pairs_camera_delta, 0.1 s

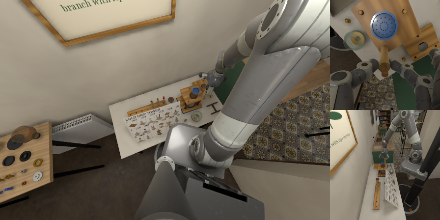R 309 -155 806, 1 34 94, 25 -91 33, 22, tips 0 -24 175, 30 95 177, 0 21 178, -30 95 176. Base. Head 17 69. Camera 995, 0 -36 -93

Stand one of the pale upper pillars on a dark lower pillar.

position x=+0 y=-3 z=-6 grip=+9 thumb thumb_x=+0 thumb_y=-4 thumb_z=+0 index index_x=+0 index_y=+17 index_z=-9 middle middle_x=+0 middle_y=+4 middle_z=+0 ring ring_x=+0 ring_y=+16 ring_z=-9 | base forward=+0 left=+0 turn_left=+0.0 | head pan=-0.1 tilt=+0.0
